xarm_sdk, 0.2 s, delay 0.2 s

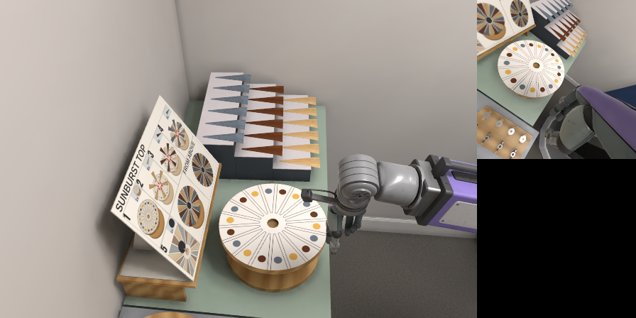R 536 35 298, 3 41 -91, -2 -91 -41, 22, tips 15 29 122, 24 66 123, 6 66 123, -9 31 78, -19 32 71. Base. Camera 633 624 1109, 12 -71 -69, -99 -13 -4
arm.set_servo_cartesian([535.6, 35.4, 297.6, -155.6, -1.1, -1.9])
arm.set_gripper_position(204)
arm.move_thumb(15.4, 28.6, 122.0)
arm.move_index(23.8, 65.8, 122.8)
arm.move_middle(6.5, 66.0, 122.8)
arm.move_ring(-9.0, 31.4, 78.0)
arm.move_little(-18.5, 32.1, 70.7)
base.move(0.0, 0.0, 0.0)

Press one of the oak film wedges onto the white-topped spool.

arm.set_servo_cartesian([543.5, -80.6, 249.9, -149.4, -1.6, -28.4])
arm.set_gripper_position(213)
arm.move_thumb(15.5, 28.2, 122.4)
arm.move_index(23.3, 66.4, 122.8)
arm.move_middle(6.0, 66.9, 122.9)
arm.move_ring(-9.3, 31.5, 78.1)
arm.move_little(-17.6, 32.2, 71.1)
base.move(-0.1, 0.3, 0.0)
